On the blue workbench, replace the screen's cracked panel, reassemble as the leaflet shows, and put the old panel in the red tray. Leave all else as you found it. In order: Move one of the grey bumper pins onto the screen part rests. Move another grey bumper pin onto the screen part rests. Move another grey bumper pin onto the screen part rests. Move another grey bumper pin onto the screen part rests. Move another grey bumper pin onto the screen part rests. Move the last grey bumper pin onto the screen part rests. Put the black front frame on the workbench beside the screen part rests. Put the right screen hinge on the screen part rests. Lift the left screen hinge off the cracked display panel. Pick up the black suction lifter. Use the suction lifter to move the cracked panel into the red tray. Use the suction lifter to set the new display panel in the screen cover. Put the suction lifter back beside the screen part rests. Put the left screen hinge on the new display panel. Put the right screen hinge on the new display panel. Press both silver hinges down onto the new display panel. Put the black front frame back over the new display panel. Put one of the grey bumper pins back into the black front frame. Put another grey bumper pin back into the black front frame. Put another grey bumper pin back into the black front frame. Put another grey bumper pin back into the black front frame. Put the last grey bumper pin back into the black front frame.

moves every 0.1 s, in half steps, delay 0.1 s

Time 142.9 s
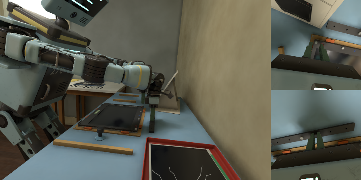C511 R526578434499600500488500401009e460511397 L516570487500600500487500401024e471513550

R496474499
R487466495
R469468488e500486443
R444482480500500502500e492494418
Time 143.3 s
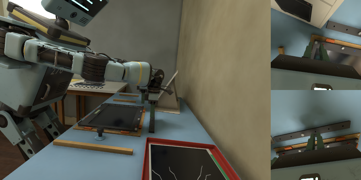C511 R525572434499600500488500401009e461509393 L516570487499600500487500401024e471513550

R425494474e483506405
R409502467e476512401
R400500465
R395500462 L505500485
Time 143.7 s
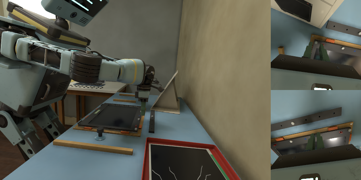C511 R511569429500600499488499401009e458509374 L516570487499600500487500401024e471513550

R395500462 L512500462
R395502462 L521500436
R396502464e458502429 L526500414
R395500462 L528500404
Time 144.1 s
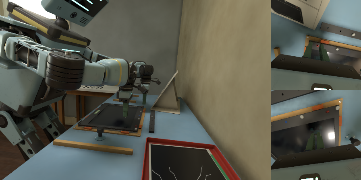C511 R486569420500600499488500401009e447511352 L519570477499600500487500401024e475514537

R395498462 L529498401
R395500462 L530498403e508482388
R395502462 L530502403
R395504468 L524514425
